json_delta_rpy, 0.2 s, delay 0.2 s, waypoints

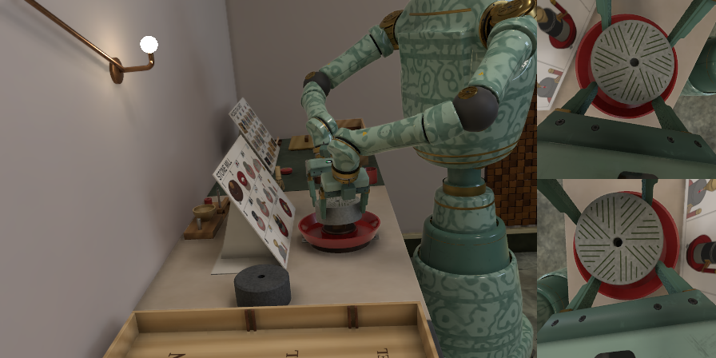R 449 -7 100, 9 36 -93, 97 -25 -1, 95. L 474 94 106, -9 -38 -92, -97 24 0, 95. Base. Camera 1060 1215 603, -31 -90 -30, -93 36 -10

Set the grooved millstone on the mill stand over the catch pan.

{"right": {"position": {"x": 1.4, "y": 10.7, "z": 0.1}, "rotation": {"roll": -1.8, "pitch": -0.3, "yaw": -0.7}, "grip": 0.84}, "left": {"position": {"x": -3.8, "y": -11.8, "z": -10.9}, "rotation": {"roll": -4.6, "pitch": 0.8, "yaw": -0.5}, "grip": 0.84}, "base": {"forward": 0.3, "left": -0.2, "turn_left": 0.0}}
